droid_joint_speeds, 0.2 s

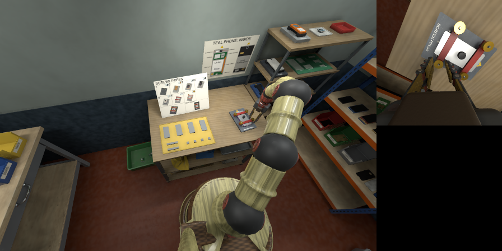R joints 34 49 21 65 0 45 -167, 627 -403 65, 0 0 -100, 73 68 0, 34. Torso joints 288. Base. Camera 49 178 967, 53 -6 -85, -11 -99 0

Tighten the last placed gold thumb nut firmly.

[0.00, 0.01, 0.00, 0.00, 0.00, 0.00, 0.00, 0.87, 0.000, 0.000, 0.000, 0.00]
